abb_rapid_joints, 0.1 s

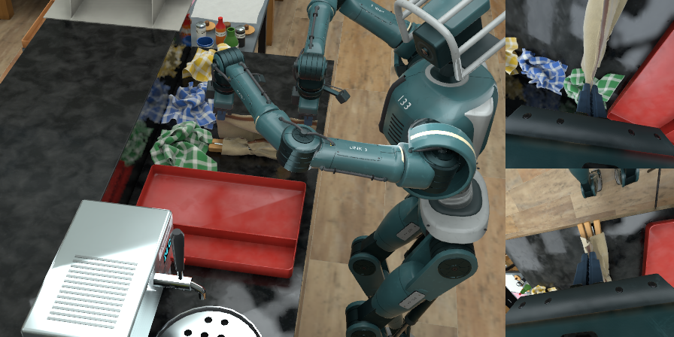R joints 118 11 -99 104 116 -96 89, 348 -22 146, 0 -25 -97, 1 97 -25, 2. L joints 100 12 -86 65 98 -84 59, 574 -3 151, 14 -24 -96, -8 96 -26, 2. Torso joints 418. Base. Camera 285 1518 1359, 10 -74 -67, -99 -14 1
T_ROB_R: MoveAbsJ [118.2,10.5,-98.8,103.7,116.0,-95.6,89.2], vmax, fine, tool0;
T_ROB_R: g_MoveTo 1.8;
T_ROB_L: MoveAbsJ [99.9,11.8,-85.7,64.5,97.7,-83.6,59.3], vmax, fine, tool0;
T_ROB_L: g_MoveTo 2.0;
Set_torso [417.8];
Set_base [0.0,0.0,0.0];

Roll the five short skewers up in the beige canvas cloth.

T_ROB_R: MoveAbsJ [117.2,5.4,-100.0,100.1,115.4,-96.3,90.1], vmax, fine, tool0;
T_ROB_R: g_MoveTo 3.0;
T_ROB_L: MoveAbsJ [97.5,16.7,-84.6,68.7,97.7,-81.2,58.7], vmax, fine, tool0;
T_ROB_L: g_MoveTo 3.5;
Set_base [0.0,0.1,0.0];
